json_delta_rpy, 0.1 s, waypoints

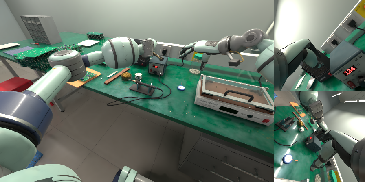R 701 -13 150, 45 25 -86, 18 92 36, 96, tips 15 -12 123, 21 104 125, 4 107 125, -13 107 122. L 804 232 127, 57 33 -76, -81 6 -58, 9, tips 15 -29 125, 15 -64 126, 7 -43 74, -10 -40 66. Camera 124 34 379, 72 30 -63, 39 -92 -1

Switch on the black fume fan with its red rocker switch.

{"right": {"position": {"x": 0.5, "y": 0.3, "z": 0.0}, "thumb": {"thumb_x": -0.1, "thumb_y": 0.4, "thumb_z": 0.1}, "index": {"index_x": 0.8, "index_y": 1.3, "index_z": -0.5}, "middle": {"middle_x": -0.2, "middle_y": -0.4, "middle_z": 0.5}}, "left": {"position": {"x": 10.6, "y": 0.6, "z": -4.9}, "rotation": {"roll": 5.6, "pitch": 3.3, "yaw": -5.8}, "thumb": {"thumb_x": -0.1, "thumb_y": 0.2, "thumb_z": 0.0}, "index": {"index_x": -1.0, "index_y": -0.8, "index_z": 0.1}, "middle": {"middle_x": 0.0, "middle_y": 0.5, "middle_z": -0.5}, "ring": {"ring_x": 0.0, "ring_y": -0.2, "ring_z": -0.7}}}
